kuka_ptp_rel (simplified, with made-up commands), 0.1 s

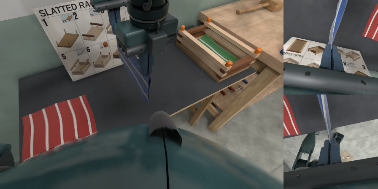R joints 108 12 -90 102 -72 90 56, 355 29 255, 0 0 -100, 58 -82 0, 2. L joints 101 29 -88 78 98 -99 -94, 529 144 254, 0 0 -100, -58 82 0, 2. Torso joints 386. Base. Head 7 54. Camera 101 10 504, 58 7 -81, 12 -99 0

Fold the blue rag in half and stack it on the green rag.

R: PTP_REL {A1 -0.01, A2 0.11, A3 0.01, A4 0.09, A5 -0.01, A6 -0.02, A7 -0.02}
R: GRIP(0.0)
L: PTP_REL {A1 0.01, A2 -0.09, A3 -0.01, A4 -0.05, A5 -0.01, A6 -0.02, A7 0.04}
L: GRIP(0.0)
SET_base({forward 10.6, left -12.0, turn_left -0.03})
